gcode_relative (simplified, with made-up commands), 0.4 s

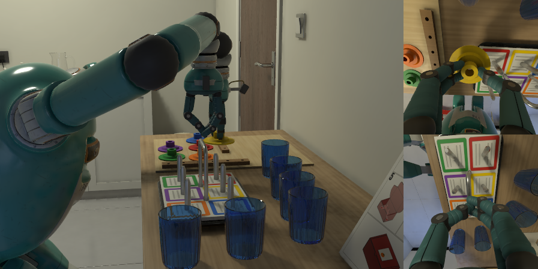R 437 -175 185, -1 1 -100, 100 0 -1, 0, tips 0 -1 142, 12 1 144, -12 1 144. L 503 2 138, 1 0 -100, 0 -100 0, 21, tips 0 19 145, 12 -19 146, -12 -18 146. Base. Camera 287 -1294 436, 13 97 -22, 99 -13 -1

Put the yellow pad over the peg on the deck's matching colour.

T1 G91 G1 X1.1 Y-4.7 Z4.3 A0.0 B0.0 C0.0 S6.3
T1 M100 (thumb) 0.0 -34.7 13.5
T1 M100 (index) 0.0 31.0 9.7
T1 M100 (middle) 0.0 31.0 9.8
T2 G91 G1 X-0.1 Y-13.5 Z3.1 A0.0 B0.0 C0.0 S5.1
T2 M100 (thumb) 0.0 -14.5 -7.8
T2 M100 (index) 0.0 11.9 -5.2
T2 M100 (middle) 0.0 11.0 -5.0
